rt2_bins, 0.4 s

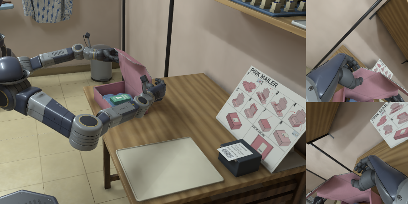R 677 -163 974, 28 96 -7, 96 -28 0, 28, tips 15 25 125, 21 69 125, 4 68 125, -13 69 121, -27 71 109. L 681 161 972, 24 -97 -7, -97 -25 0, 29, tips 15 -25 125, 21 -69 126, 4 -69 125, -12 -69 122, -28 -71 110. Base. Camera -49 -1252 1596, 49 72 -49, 84 -54 5

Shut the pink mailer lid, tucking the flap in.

0 126 160 133 128 128 128 180 128 128 128 128 128 128 128 128 128 128 128 128 128 128 128 125 96 132 128 128 128 178 128 128 128 128 128 128 128 128 128 128 128 128 128 128 128 128 128 128
